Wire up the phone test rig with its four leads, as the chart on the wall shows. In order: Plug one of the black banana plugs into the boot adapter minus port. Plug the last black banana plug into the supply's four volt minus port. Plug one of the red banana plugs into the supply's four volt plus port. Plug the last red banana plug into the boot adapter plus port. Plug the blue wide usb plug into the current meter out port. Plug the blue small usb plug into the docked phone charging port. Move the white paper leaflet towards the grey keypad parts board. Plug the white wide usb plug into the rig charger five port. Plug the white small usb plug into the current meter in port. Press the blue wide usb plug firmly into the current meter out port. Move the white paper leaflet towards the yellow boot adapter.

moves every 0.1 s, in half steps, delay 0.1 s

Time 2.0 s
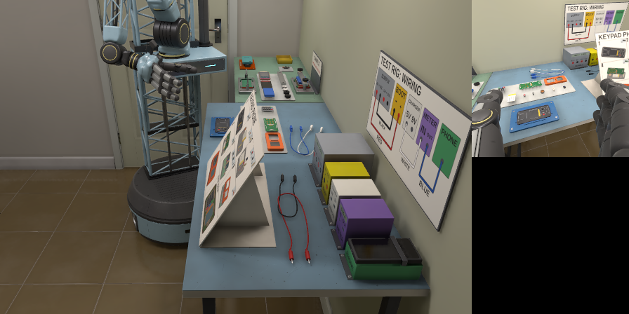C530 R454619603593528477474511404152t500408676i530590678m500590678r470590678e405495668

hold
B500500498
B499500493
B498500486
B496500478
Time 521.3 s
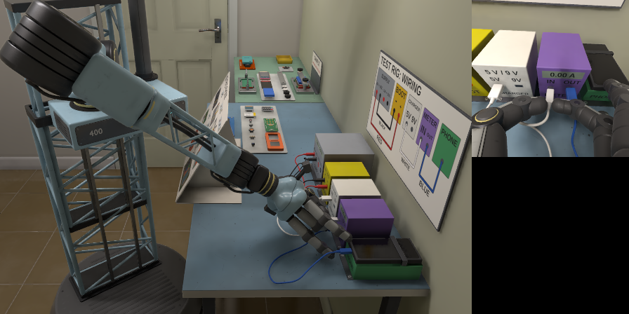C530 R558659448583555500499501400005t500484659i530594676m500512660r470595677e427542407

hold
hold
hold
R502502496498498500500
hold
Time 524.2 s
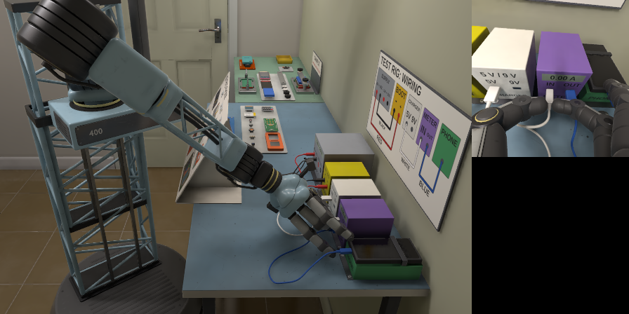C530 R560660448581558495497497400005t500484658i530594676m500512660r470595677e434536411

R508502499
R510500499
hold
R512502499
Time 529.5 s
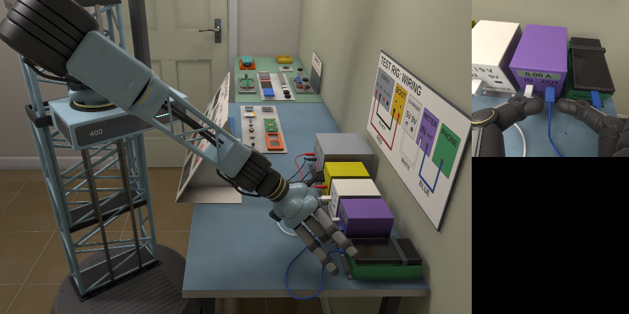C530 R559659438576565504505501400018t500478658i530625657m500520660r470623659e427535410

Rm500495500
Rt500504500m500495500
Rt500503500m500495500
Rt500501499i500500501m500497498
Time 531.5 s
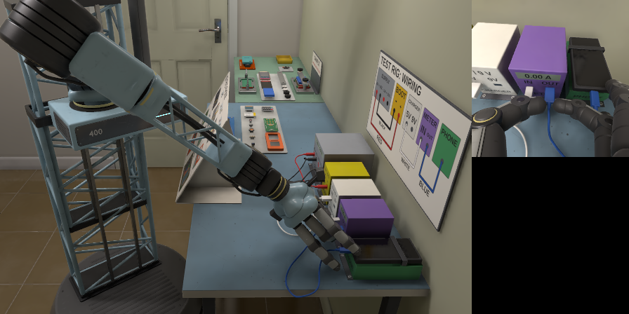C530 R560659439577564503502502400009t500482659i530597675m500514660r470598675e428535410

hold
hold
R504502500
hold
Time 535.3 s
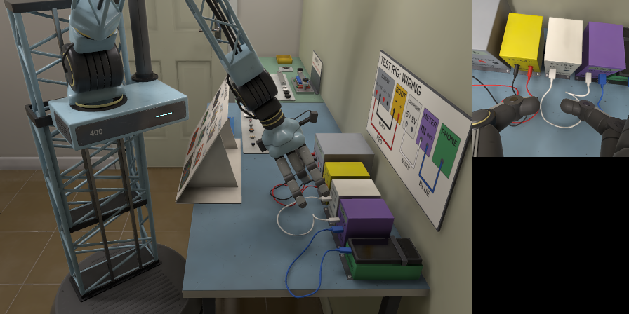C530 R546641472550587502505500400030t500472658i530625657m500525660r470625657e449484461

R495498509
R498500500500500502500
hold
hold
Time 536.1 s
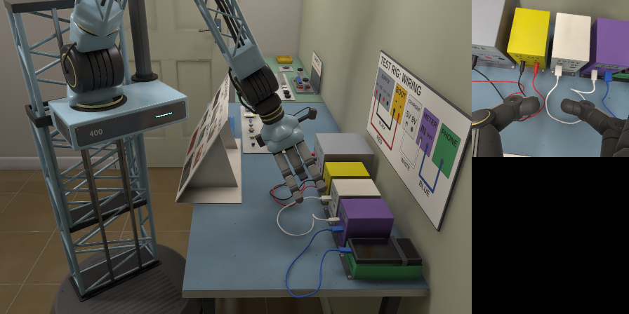C530 R544640476546589502507499400032t500471658i530625657m500527660r470624657e452480471

R490480515495488507500
R492478515495488509500
R492478517493488509500
R492476519493488509500e505480579
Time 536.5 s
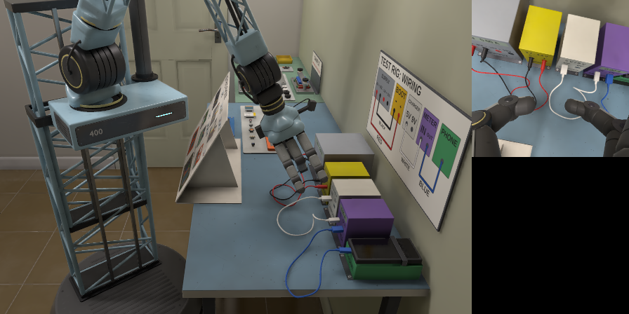C530 R543637479542591503514497401043t500466658i530625657m500532660r470624657e454475486

R490476519495488509500
R488480515495488509500
R490480517495488509500
R489474523493484511500e490486547
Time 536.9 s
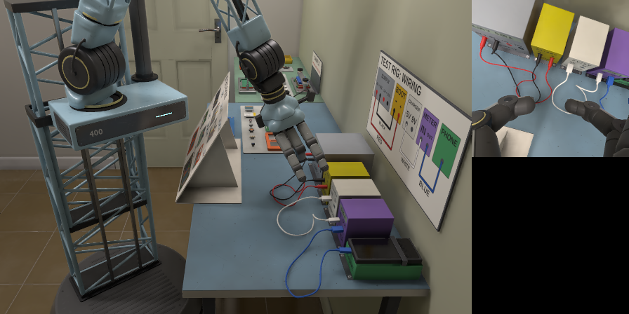C530 R540632483535594503524494403044t500465658i530625657m500532660r470624657e454471500

R484458532492476517500e476482547
R477444542489466521500e466478548
R472434551489460527500e460478550
R469430557490456529500e460480544
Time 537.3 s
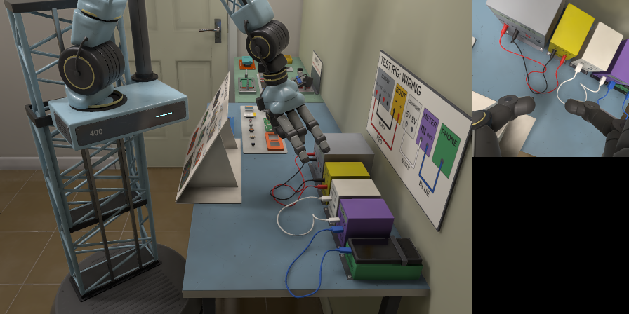C530 R537623490524597502542492410044t500465658i530625657m500532660r470624657e450467509

R467428556492454531500
R465428560494452532500
R462434562498452532500
R462442564500452532500
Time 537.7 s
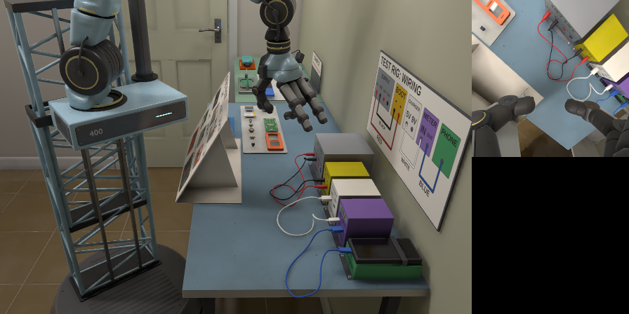C530 R530608501503600501569499428044t500465658i530625657m500532660r470625657e441464517

R458452565504452533500
R454458565506452531500
R450466566508454531500
R443476568510454531500
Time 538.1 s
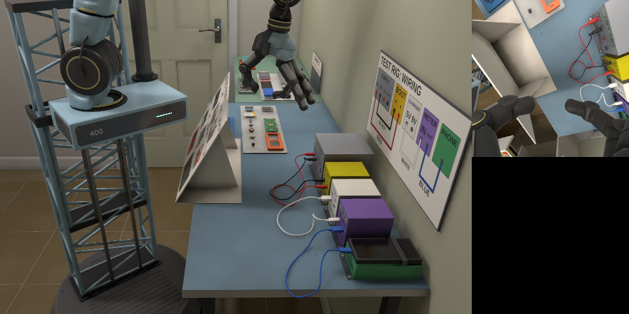C530 R522600512485599501586514451044t500465658i530624657m500532660r470625657e438463519

R443482570514454534500
R441486569516456532500
R442494565516460530500
R442506560517466526500
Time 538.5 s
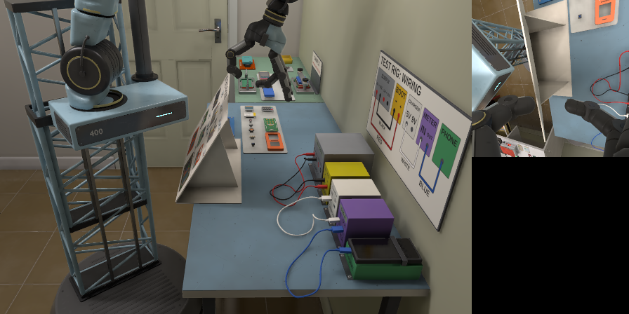C530 R510595526464593500592535481044t500465658i530624657m500532660r470625657e440463521

R455522543512478518500
R467534526
R481528510
R492512503502500502500
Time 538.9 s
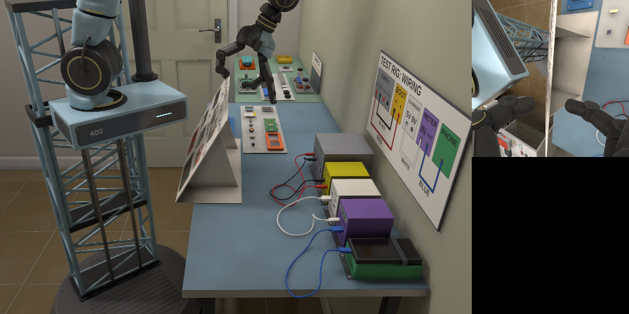C530 R501598535454589500589546499044t500465658i530624657m500532660r470625657e443464522

hold
hold
R490518501m500497500
R480536502t500504500m500493500
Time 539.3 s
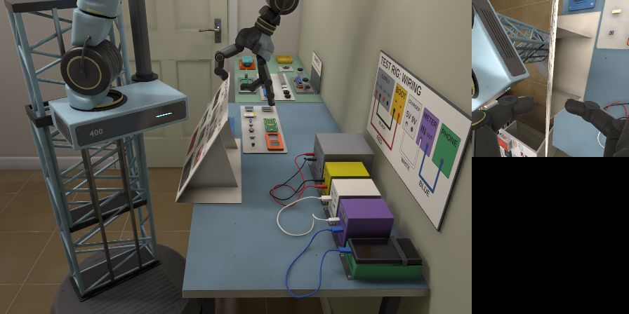C530 R500600535453588500588547499044t500465658i530625657m500532660r470625657e444464522

R473548503t500507500m500494500
R474548501t500508500m500494500
R476540501t500510500m500493500
R482530500t500510500m500491500
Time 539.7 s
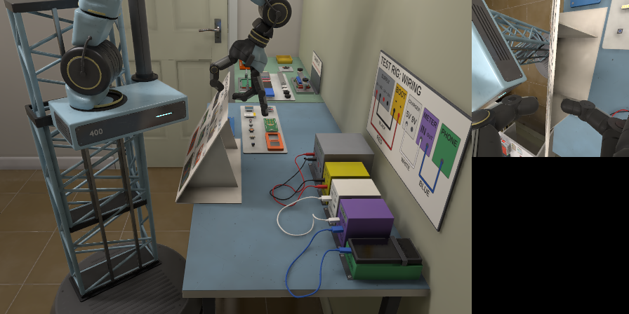C530 R495608535452588500588548499032t500470658i530624657m500526660r470625657e447465522

R486524500t500509500m500495500
R488522501t500508500m500495500
R492514499t500497499m500497499
Rt500501497i500497503m500489495r500497503
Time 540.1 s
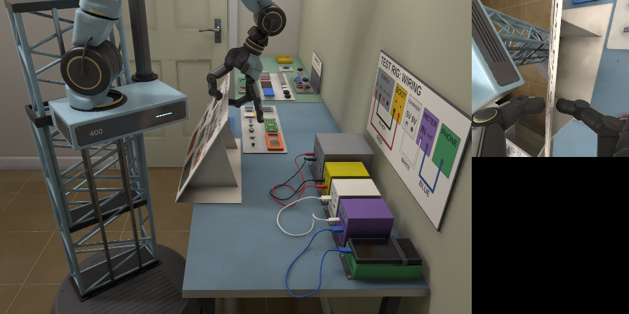C530 R492614536452588500588548499014t500481658i530624657m500518660r470625657e449466522

Rt500499500i500501500m500497500r500500501
Rt500504501m500497501
Rt500504501i500501499m500498502r500501499
Rt500505500m500496501
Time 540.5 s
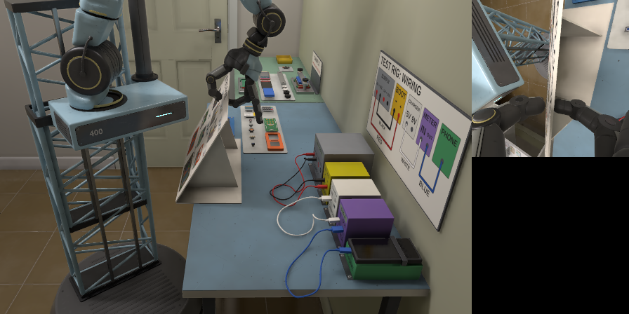C530 R492615535453588500588547499009t500481658i530625657m500513660r470624657e449466522

Rt500505500m500495500
Rt500505500m500495500
Rt500505500
Rt500502498i500499501m500494497r500499501
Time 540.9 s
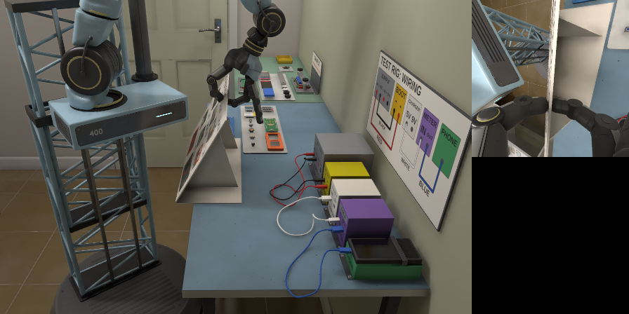C530 R492614535453588500588547499000t500486658i530624657m500509661r470624657e449466522

Rt500507494i500494505m500486490r500494505
Rt500512491i500493506m500478484r500493506
Rt500513491i500492506m500478484r500492506
Rt500513492i500492506m500478485r500492506
Ri500492506r500492506
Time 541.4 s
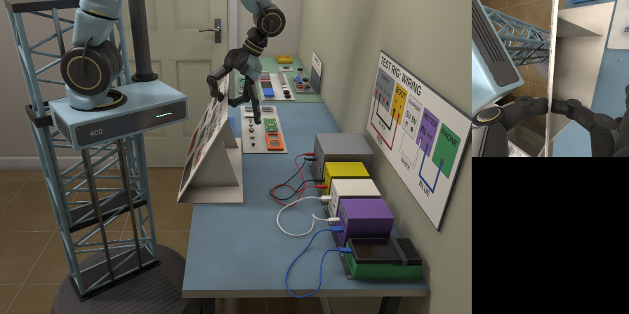C530 R492615535453588500588547499000t500487657i530618662m500507659r470618662e449466522

Ri500492505r500492505
Rt500513492i500492505r500492505
Ri500492505r500492505
Ri500492505r500492505
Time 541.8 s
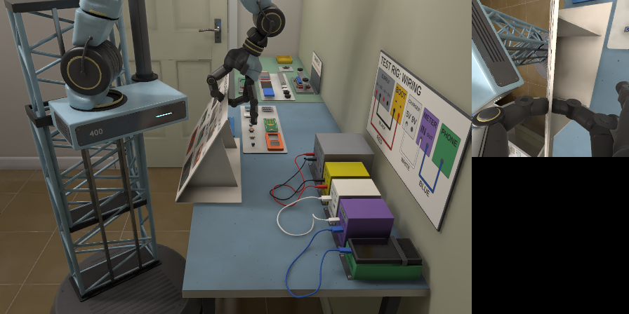C530 R492615535453588500588547499000t500487657i530608669m500507659r470608669e449466522

R500490498i500492505r500492505
R500476496i500492504r500492504
R500470482
R499476458
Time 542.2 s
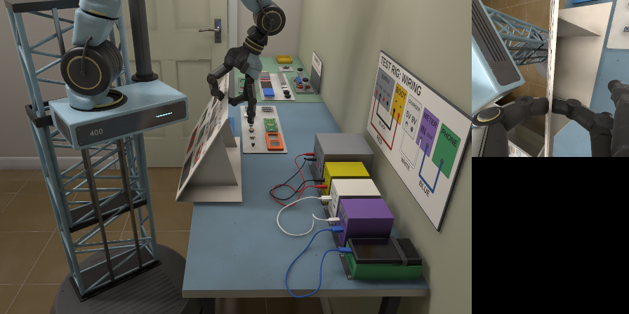C530 R492613535453588500588547499000t500487657i530599674m500507659r470599675e447466522

R502488436i500497501r500497501
R501494424
R502498418
R502498416
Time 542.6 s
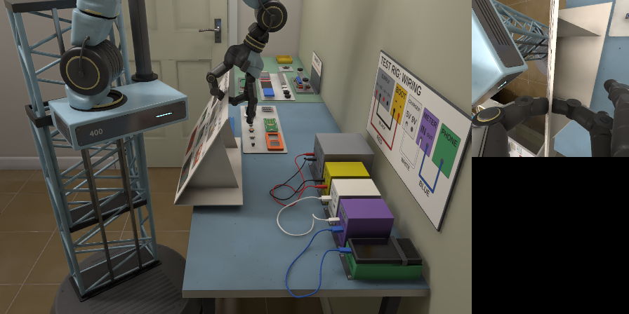C530 R492610524453588501588547499000t500487657i530595676m500507659r470595676e444464519

R506500418
R512500419e512506485
R521500424e522508485
R537498428e530512482
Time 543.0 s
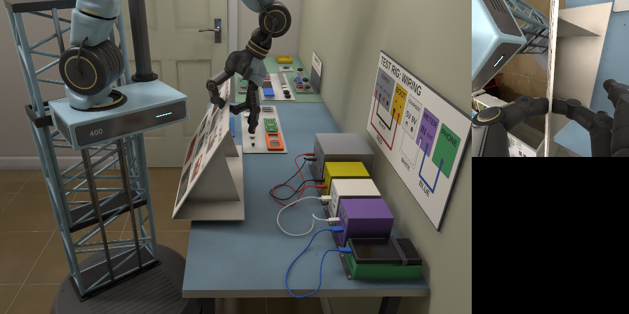C530 R493610507453588501588547499000t500487657i530594676m500507659r470594676e445465515

R550498436e539516479
R557500442500498500500e543522481
R552504456
R538512470
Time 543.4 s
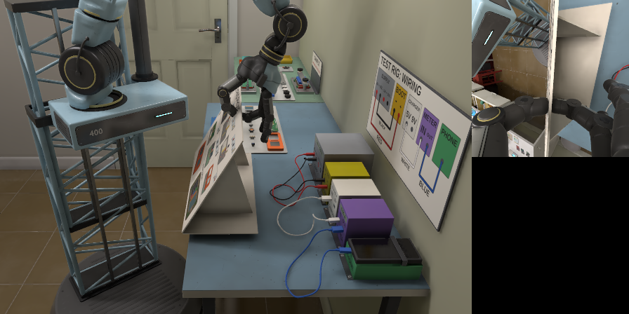C530 R502610494453588501588547500000t500487657i530594676m500507659r470594676e452468511

R522520483
R509524493
R502520498
hold
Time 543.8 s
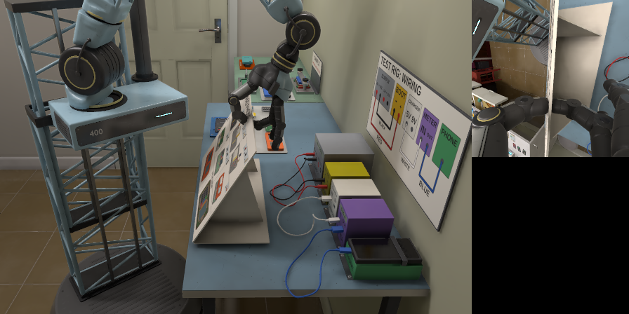C530 R507613489453588501588547500000t500487657i530594676m500507659r470594676e459472509

hold
hold
hold
Rt500510494m500483489
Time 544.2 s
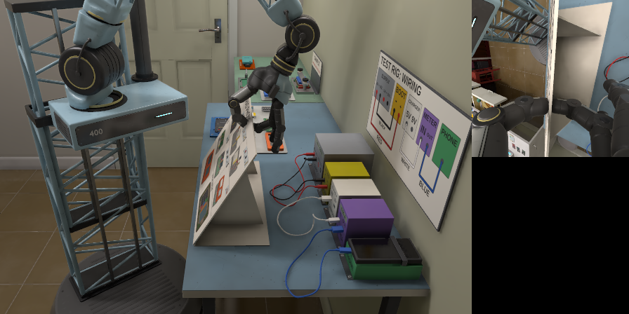C530 R507615490453588501588547500000t500487657i530594676m500507659r470594676e459472509

Rt500503498m500494497
Rt500499500m500499500
R500498500m500501500
R500496498t500499500
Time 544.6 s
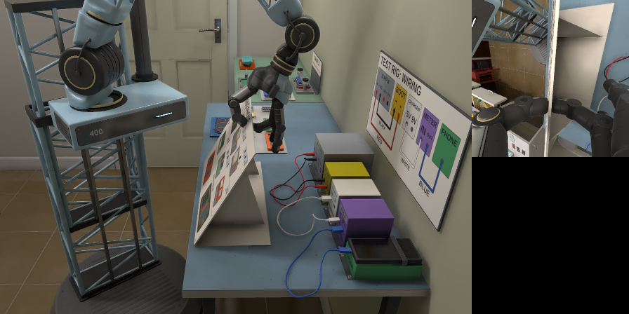C530 R507614490453588501588547500000t500486657i530594676m500508660r470594676e459472509

R502496498m500501499
R504488498t500497499m500502499
R510478499t500492500i500510495m500508499r500510495
R520460500t500489500i500520489m500513499r500520489
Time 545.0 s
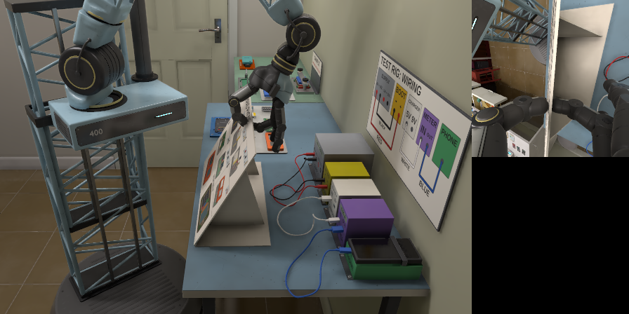C530 R508614489453588501588547500002t500485657i530594676m500510660r470594676e459472509

R530444500t500498501i500520489m500506500r500520489
R536436498505492495500t500498500i500517489m500504500r500517489
R535442494509480491500t500497501i500511491m500503501r500511491
R527458489516466484500t500492501i500508493m500506501r500508493
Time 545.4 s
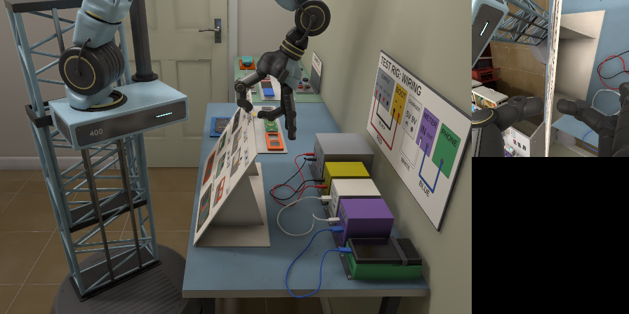C530 R514604489454589501589546502018t500478657i530615665m500519659r470615665e456470509

R524474487519456478500t500489502i500506495m500509501r500506495
R518484486519450476500t500488500i500504497m500510500r500504497
R516484484517450474500t500488505m500511502r500502498
R518484484515448474500t500487510m500511507
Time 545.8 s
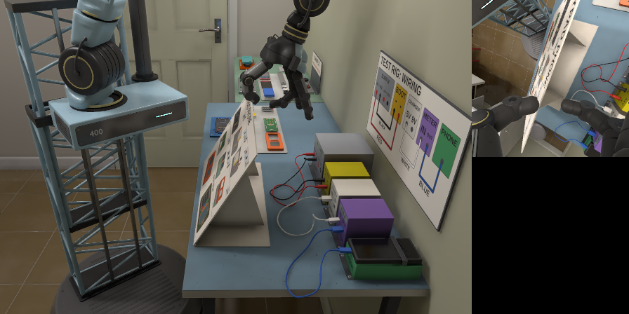C530 R519597487466594500589532532035t500469658i530624657m500528660r470624658e448467509

R518484484513448473500t500491510m500510509
R518484486511446475500t500496505
R518484486507446475500t500499501
R518484484505446474500t500500499r500501500
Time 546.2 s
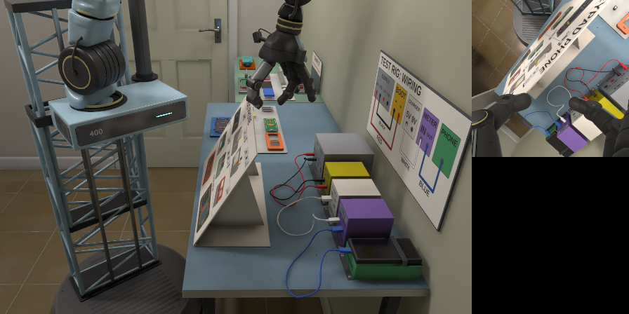C530 R523594484484599501575512565060t500457668i530624657m500540669r470624657e439464508

R516484484503448474500t500499499
R518484484501448474500t500501498
R516486486499450476500t500501499
R513488490496460479500t500501499
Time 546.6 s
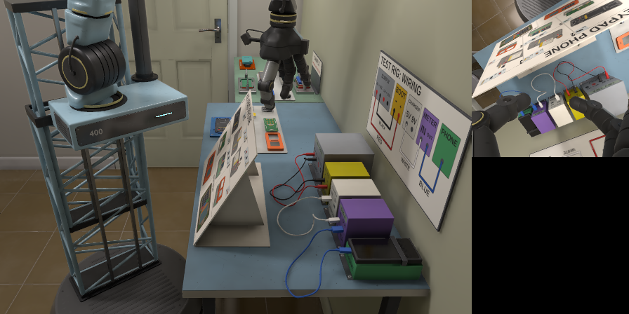C530 R527591481501600500547499588061t500457668i530624657m500541669r470625656e431461509

R509492493498472486500
R504496497499484492500
R502498498
hold
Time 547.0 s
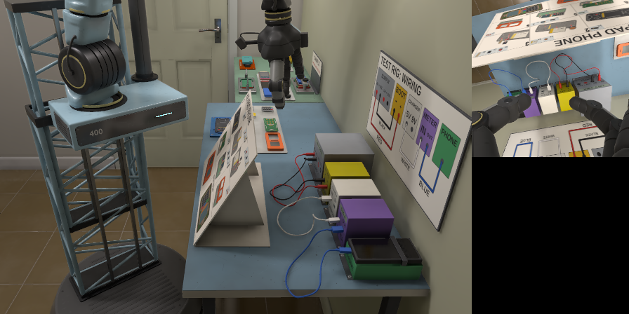C530 R529589479511599500527497596060t500458667i530624657m500541669r470625657e427460510

hold
hold
hold
hold
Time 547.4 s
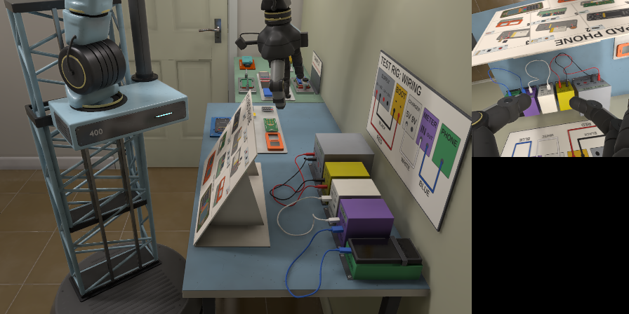C530 R530589479512599500525497597060t500458667i530624657m500541669r470625657e427460510

hold
hold
hold
hold
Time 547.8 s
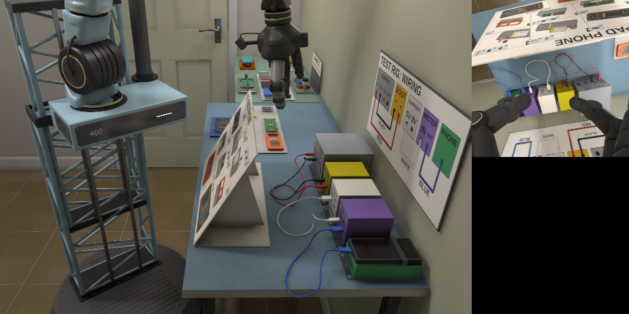C530 R530589479512599500525497597060t500458667i530624657m500541669r470625657e427460510

done
